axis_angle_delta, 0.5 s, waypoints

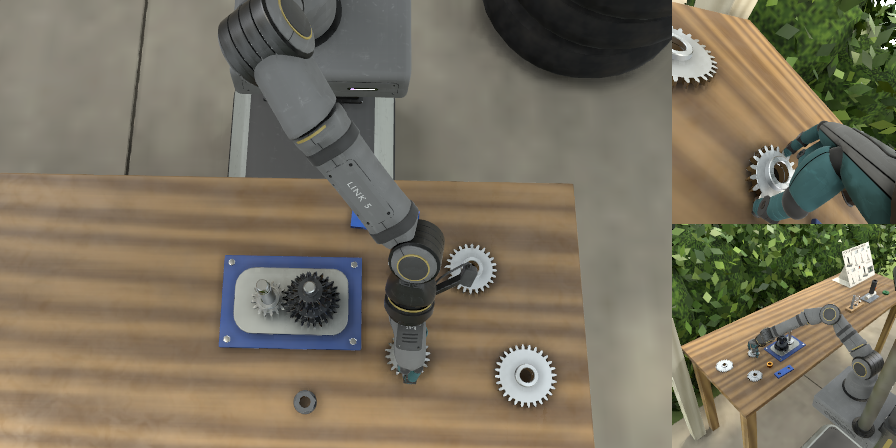R 602 186 12, 1 0 -100, 100 -5 1, 36, tips 13 6 105, 13 72 106, 5 37 55. Base. Camera 708 86 1035, -28 -1 -96, -3 100 0

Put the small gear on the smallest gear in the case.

position: -0.2 -0.9 4.7; rotation: 0.03 -1.00 0.08 0.1; gripper: 2.1; thumb: 0.1 1.5 -0.1; index: 0.1 -1.4 -0.1; middle: 0.0 0.1 -0.2
base: 0.0 0.0 0.0
